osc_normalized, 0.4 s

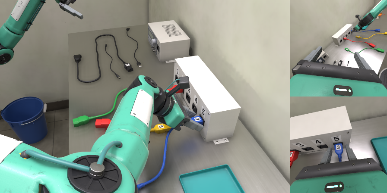R 731 -183 59, 75 -11 -65, -13 -99 1, 46. L 555 300 281, 61 -71 -36, -78 -45 -44, 110. Camera 412 -621 581, 27 73 -63, 93 -37 -2

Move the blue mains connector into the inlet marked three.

[0.000, -0.001, 0.000, 0.000, 0.000, 0.000, 0.40, 0.000, -0.001, 0.000, 0.000, 0.000, 0.000, -1.00]
